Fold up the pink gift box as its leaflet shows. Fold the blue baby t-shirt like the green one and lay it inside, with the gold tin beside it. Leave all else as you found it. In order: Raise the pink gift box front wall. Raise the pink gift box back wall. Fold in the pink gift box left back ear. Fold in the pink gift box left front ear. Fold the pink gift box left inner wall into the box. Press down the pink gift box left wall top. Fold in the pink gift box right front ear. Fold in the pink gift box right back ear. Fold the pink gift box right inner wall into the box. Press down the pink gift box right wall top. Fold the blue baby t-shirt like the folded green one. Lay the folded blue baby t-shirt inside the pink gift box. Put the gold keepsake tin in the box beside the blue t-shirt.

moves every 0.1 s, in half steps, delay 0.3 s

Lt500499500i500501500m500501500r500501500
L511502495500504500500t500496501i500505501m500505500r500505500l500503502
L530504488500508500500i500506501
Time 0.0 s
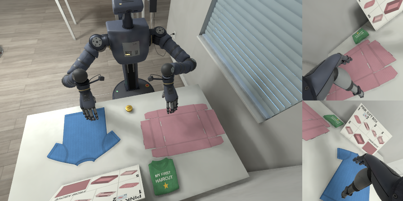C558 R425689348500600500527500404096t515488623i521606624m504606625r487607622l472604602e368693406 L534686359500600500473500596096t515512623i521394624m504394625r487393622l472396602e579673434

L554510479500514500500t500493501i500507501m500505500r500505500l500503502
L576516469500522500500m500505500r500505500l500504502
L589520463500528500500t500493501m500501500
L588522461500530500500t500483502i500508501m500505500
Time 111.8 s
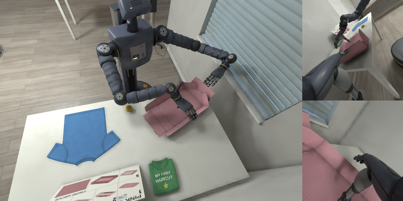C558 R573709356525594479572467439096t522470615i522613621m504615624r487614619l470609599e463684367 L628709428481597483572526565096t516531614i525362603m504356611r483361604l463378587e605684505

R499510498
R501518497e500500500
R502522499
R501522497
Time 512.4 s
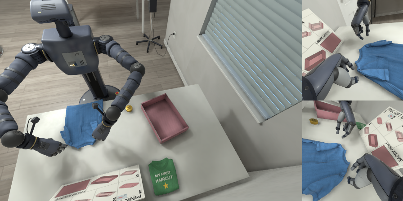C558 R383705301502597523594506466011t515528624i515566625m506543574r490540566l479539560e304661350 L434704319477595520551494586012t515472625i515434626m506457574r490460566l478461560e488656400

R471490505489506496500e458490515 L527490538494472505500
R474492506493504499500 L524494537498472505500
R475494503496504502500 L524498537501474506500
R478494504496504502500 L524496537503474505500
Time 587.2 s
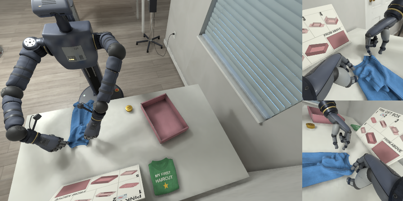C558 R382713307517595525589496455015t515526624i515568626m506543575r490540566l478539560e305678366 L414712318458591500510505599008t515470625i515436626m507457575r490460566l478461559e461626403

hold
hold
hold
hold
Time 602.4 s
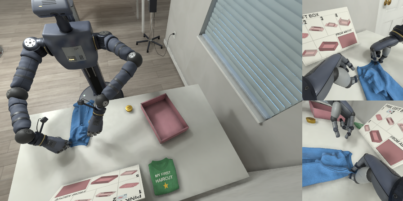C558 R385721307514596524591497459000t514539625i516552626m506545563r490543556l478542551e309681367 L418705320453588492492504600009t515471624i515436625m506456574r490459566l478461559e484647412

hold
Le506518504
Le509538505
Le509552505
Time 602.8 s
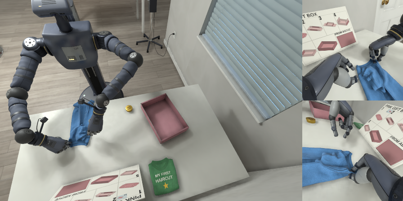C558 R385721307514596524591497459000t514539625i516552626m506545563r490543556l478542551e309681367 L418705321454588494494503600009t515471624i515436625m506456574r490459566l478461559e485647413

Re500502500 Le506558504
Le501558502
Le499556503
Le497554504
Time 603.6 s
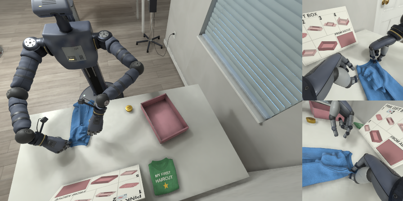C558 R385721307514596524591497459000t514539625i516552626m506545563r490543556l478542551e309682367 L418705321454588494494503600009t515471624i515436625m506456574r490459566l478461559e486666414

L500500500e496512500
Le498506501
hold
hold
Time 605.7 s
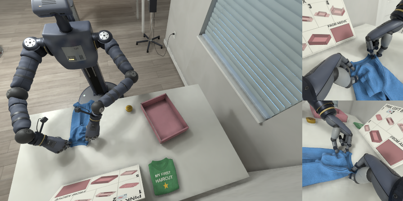C558 R385721307514596524591497459000t514539625i516552626m506545563r490543556l478542551e309681367 L410721317457590493490503599009t515471624i515436625m506456574r490459566l478461559e476684411

L500504500
L500506500
L500508500t499499501
L500512500
hold
Lt498500500
hold
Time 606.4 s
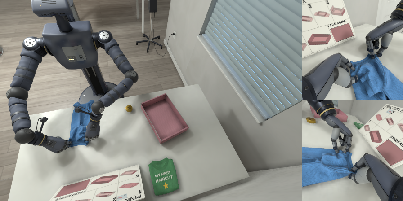C558 R385721307514596524591497459000t514539625i516552626m506545563r490543556l478542551e309681367 L410721317456590493490503599009t516470625i515436625m506456574r490459566l478461559e476684411

hold
Lt498494500i500505500
Lt499494500
L500512500t499494500
Lt498493499i500506500
Lt498494499i501505500
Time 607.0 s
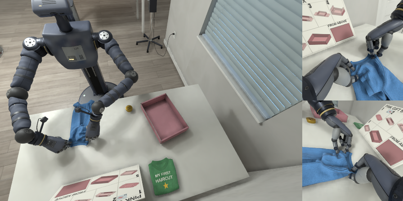C558 R385721307514596524591497459000t514539625i516552626m506545563r490543556l478542551e309681367 L410721317456590493490503599005t516468625i515438626m506456574r490459566l478461559e476684411

L500512500t498494500i501506500
Lt497499499i501508499
Li501508499
Li501509498
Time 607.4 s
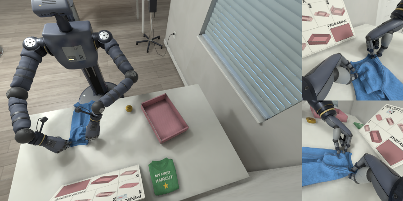C558 R385721307514596524591497459000t514539625i516552626m506545563r490543556l478542551e309681367 L410721317456590493490503599000t518463625i516442626m506456574r490459566l478461559e476684411

Lt498494498i501506498
Lt499487497i502511496m500500498r500500498l501500499
L501512502t499481494i503516493m501500497r500500497l501500497
Lt499478492i503519492
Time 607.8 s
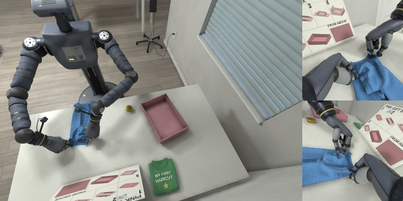C558 R385721307514596524591497459000t514539625i516552626m506545563r490543556l478542551e309681367 L410722317456590492490503599000t517464625i516448626m506456574r490459566l478461559e476684411

Lt499477492i503519492m500500497r500500497
Lm500500497r500500497l501500498
L500514500m500500497l501500498
L500514500m500500497r500500497l500500498
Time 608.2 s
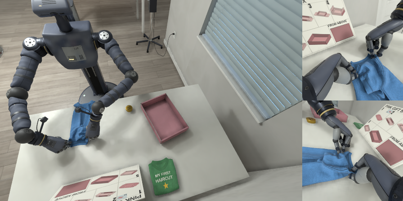C558 R385721307514596524591497459000t514539625i516552626m506545563r490543556l478542551e309681367 L410722317456590492490503599000t518463625i518448626m507456571r490459563l479461557e476684411

Lm500500497l500500498
Lm500500497r500499497l500500498
Lm500500497l500499498
Lm500500497r500499498l500499498
R500494500496500500500 L501504502496500497500m500499498
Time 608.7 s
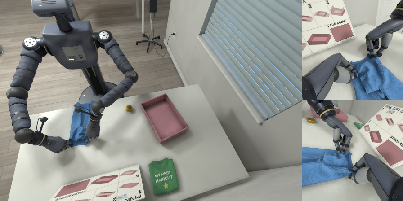C558 R385721307514596524591496459000t514539625i516552626m506545563r490543556l478542551e309681367 L410722317456590492490503599000t518461625i517447626m506456567r490460560l479460554e476684411

R500480504486500498500 L500486504487504495500r499499499l500499499
R498472510479500497500 L498472510480508494500m500499499
R496470515478500495500 L497462512476508496500r499499499l500499499
R495472518477500493500 L498464514475508494500r500499499
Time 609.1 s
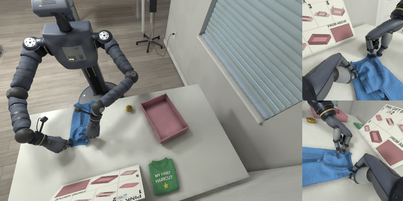C558 R385720307514596523591496459000t514539625i516552626m506545563r490543556l478542551e309681367 L410721317457590492490504599000t518461625i517447626m506456563r490459557l479459552e476684411

R498474519475500494500 L497470517474510492500
R497476521473500495500 L497476517474512492500
R497480526471500496500 L496478520472512493500
R495482527471500496500 L495482522472510493500
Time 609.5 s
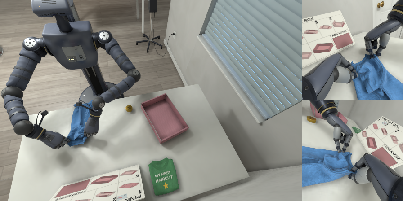C558 R385715309517598509591488460000t514539625i516552626m506545563r490543556l478542551e299683369 L410716319459589481495519598000t518461625i517447626m506455563r490458556l478458551e480685415

R496484529473500495500 L496484524473510490500
R494486529475500494500 L496486524475510489500
R494488529478500495500 L496488524478510490500
R495490531479500497500e466502518 L495490527481510491500
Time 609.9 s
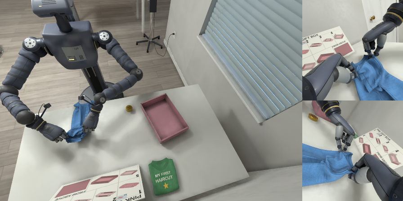C558 R384710314520597486590476464000t514539625i516552626m506545563r490543556l478542551e289684373 L409710323462586465505540591000t518461625i517447626m506455563r490457556l478458551e484688421

R496490533480498496500 L496492529481510491500
R495492527485498496500 L495494522485506492500e510506517
R497498512493500499500
L498498501497502499500
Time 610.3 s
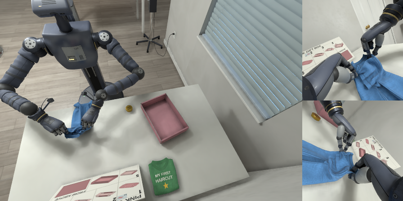C558 R383707318523593471589468469000t514539625i516552626m506545563r490543556l478542551e281686377 L409707327465582454514553584000t518461625i517447626m506455563r490457556l478458551e487691426

hold
hold
hold
hold
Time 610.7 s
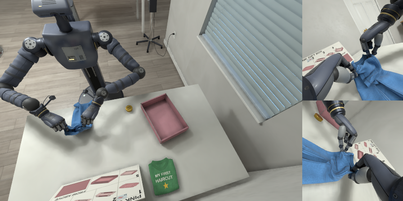C558 R383706322525589463589464472000t514539625i516552626m506545563r490543556l478542551e278686379 L408706330467579449520559578000t518461625i517447626m506455563r490457556l478458551e488691428

hold
hold
R496496515490500498500 L498498514492504497500
R495494531483500497500 L495494527485506492500
R494496538480500496500 L496496533482508489500
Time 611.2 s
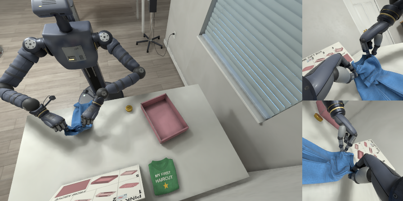C558 R383706322525590463589464472000t514539625i516552626m506545563r490543556l478542551e278686379 L408706330467579449520559578000t518461625i517447626m506455563r490457556l478458551e489691428

R494498538479500497500 L495496531480508490500
R494500538480500496500 L495502531482506491500
R494502538483500497500 L493502532483504492500
R492504539485500496500 L494502534484504494500
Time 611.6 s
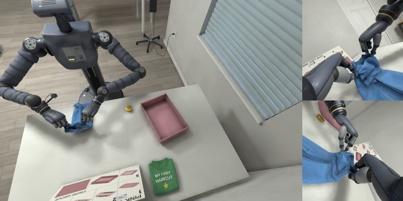C558 R382705327526585454588460476000t514539625i516552626m506545563r490543556l478542551e275689382 L407705335468576443526565571000t518461625i517447626m506455563r490457556l478458551e490693432

R493504541485500496500 L493504536484504494500
R493504541484500499500 L493504536484502494500
R493504541484500499500 L492504535484502494500
R491504542483500497500 L493504536486502493500
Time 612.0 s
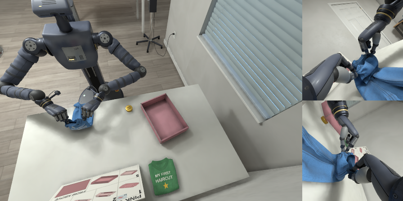C558 R381705335529577443587454482000t514539625i516552626m506545563r490543556l478542551e271693389 L406705341470570435533572562000t517461625i517447626m506455563r490457556l478458551e490699439

R492506544483500497500 L493506536484502494500
R492508545483500497500 L494508538482502495500
R492510548480500496500 L493510541480502496500
R492510548478500495500 L491510542479500497500e475544560
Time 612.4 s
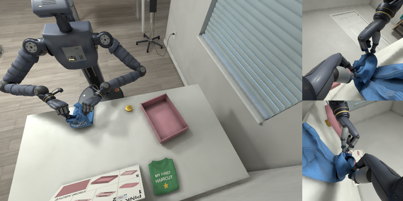C558 R379705344530569434586451487000t514539625i516552626m506545563r490543556l478542551e267699396 L405706349472563427537577552000t515460625i517448626m506455563r490457556l478458551e490705447

R492512548478500495500 L491510542479500497500e465548567
R492514548479500497500 L491512542479500497500e453552575
R491514546479500497500 L492514539479500497500
R492516545481500498500 L493516536480500496500
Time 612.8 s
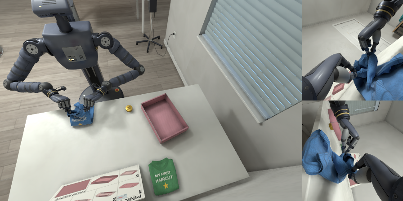C558 R377707353532558425585447495000t514539625i516552626m506545563r490543556l478542551e264706407 L404707357473553419540582541000t515460625i517448626m506455563r490457556l478458551e486714458

R492518539484500499500 L494516534488500497500
R496512524490500498500 L497512521493500499500
hold
hold
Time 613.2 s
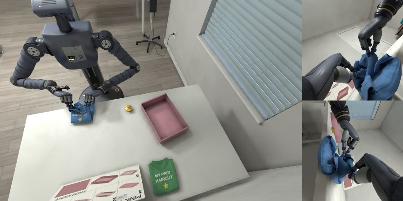C558 R376709363533546417584445503000t514539625i516552626m506545563r490543556l478542551e263713422 L402709365474541412542586528000t515460625i517448626m506455563r490457556l478458551e474725475

hold
hold
hold
hold
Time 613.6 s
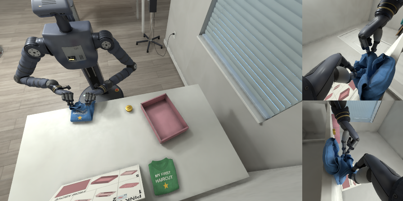C558 R375711366533542415583445506000t514539625i516552626m506545563r490543556l478542551e263715428 L402711368474538411543587525000t515460625i517448626m506455563r490457556l478458551e468728482

hold
hold
R500502504495500498500 L500502504497500499500
R500504509490500498500e505512529 L499504507496500500500
R498508514485500496500e508520551 L498504514492500502500
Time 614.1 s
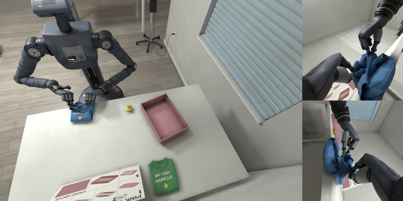C558 R375711366533542416583445506000t514539625i516552626m506545563r490543556l478542551e263715428 L402711368474538411542587525000t515460625i517448626m506455563r490457556l478458551e468728481

R497512517479500497500e520530581 L501508517489500501500
R497516521476500496500e535538609 L503514521487500500500e390524558
R497514521476500496500e556540629 L504514522487498500500e388516552
R497516521476500496500e583538645 L501514522487498500500e405508542
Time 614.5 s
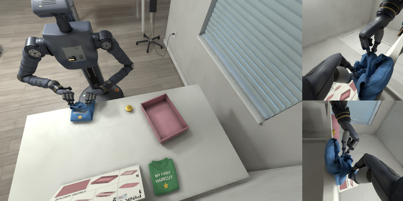C558 R375711368534536413582444509000t514539625i516552626m506545563r490543556l478542551e264718434 L401711369474535410542588522000t515460625i517448626m506455563r490457556l478458551e462730486

R496516520479502497500e602528642 L502512519488500499500e426502530
R498514514483502497500e588514604 L503508516491500500500e454498519
R498508510488500499500e560506563 L502506510494500501500e479498512
Re531502528 L500504504e494498505
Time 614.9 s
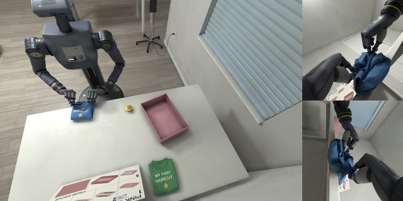C558 R374714372535517408580444520000t514539625i516552626m506545563r490543556l478542551e276726460 L402714374475525406543590513000t515460625i517448626m506455563r490457556l478458551e440734498

Re510500507 L500500500498500501500e498500501
R500500500499500498500e499500498
Re499500498
hold
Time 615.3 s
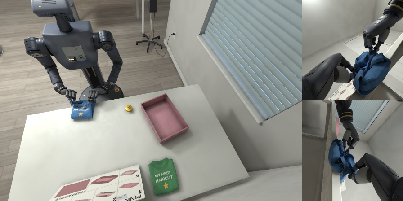C558 R374715374535510407580445524000t514539625i516552626m506545563r490543556l478542551e290728476 L403715376475521406542590509000t515460625i517448626m506455563r490457556l478458551e433734501

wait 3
Rt503518493i503484493m500500501r499500501l500500501 Lt501484494i502516493m500500501r500500501l500500501
Rt502505497i501497498m500499505r500498504 Lt501496498i500503498m500501505r500501502l501502503
Rt501493499i499512500m500500506r500497508l501498505 Lt500509499i498488500m500502508r500502506l501502504
Rt501489500i498514500m500498508r500498505l501498507 Lt501513500i499487500m500500506r500502509l501502507
